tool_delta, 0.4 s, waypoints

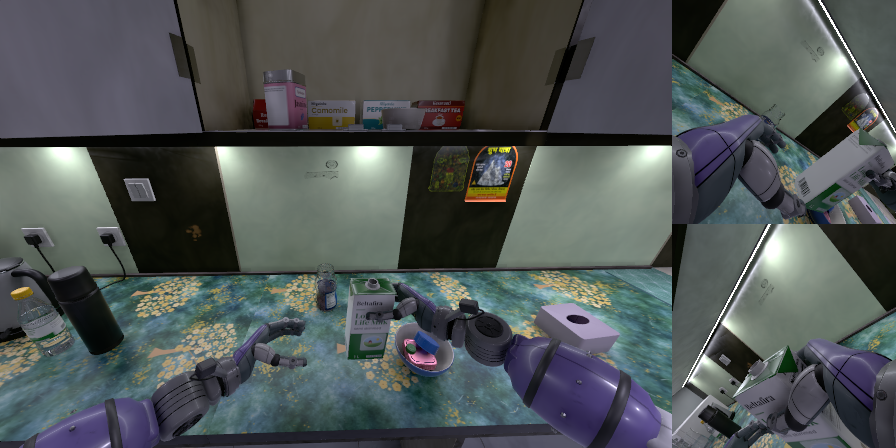R 76 363 391, -99 16 0, 0 -2 100, 54, tips 14 12 124, 21 80 125, 4 80 125, -13 81 121. L -81 442 355, 96 21 16, 16 0 -99, 78, tips 15 0 124, 21 -93 125, 4 -93 125, -12 -94 122. Camera 1411, 0 40 92, 100 0 0

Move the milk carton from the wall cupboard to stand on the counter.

R435479536497500501486t506522497i500488499m500494499r501499500 L500500499t500500500m500500500r500500500
